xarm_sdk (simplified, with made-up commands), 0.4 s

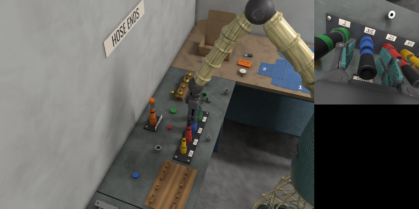R 680 -285 128, 0 1 -100, 15 99 1, 63. Base. Camera 555 838 1388, 20 -66 -72, -97 -25 -4
arm.set_servo_cartesian([679.5, -285.3, 128.4, 179.7, -0.2, 171.6])
arm.set_gripper_position(477)
base.move(0.0, 0.0, 0.0)

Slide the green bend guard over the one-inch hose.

arm.set_servo_cartesian([679.2, -305.1, 215.4, 179.7, -0.2, 171.6])
arm.set_gripper_position(515)
